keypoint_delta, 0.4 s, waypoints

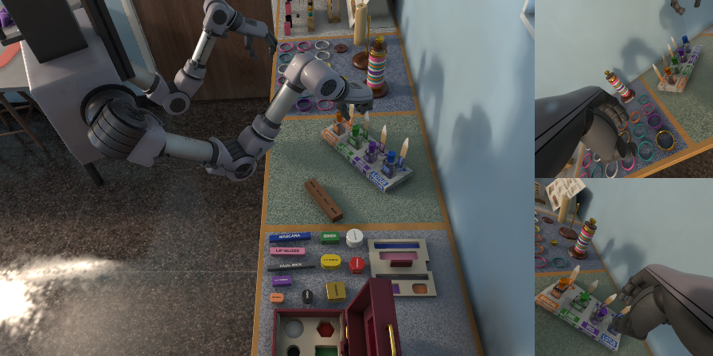R 153 828 907, 9 99 5, 83 -10 55, 28, tips 15 25 124, 22 68 125, 5 69 125, -11 40 66, -27 37 59. L -108 860 1273, 14 99 1, -99 14 -3, 38, tips 15 -20 125, 23 -73 125, 5 -73 125, -13 -73 122, -34 -74 110. Base. Camera 1083, -8 77 64, 99 11 0

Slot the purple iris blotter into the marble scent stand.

R498501499496501497503501502t500500500i500500500m500500500r500500499l500501499 L501500501496500499504499500t500500500i500500500m500500500r500500500l500500500 B500500500
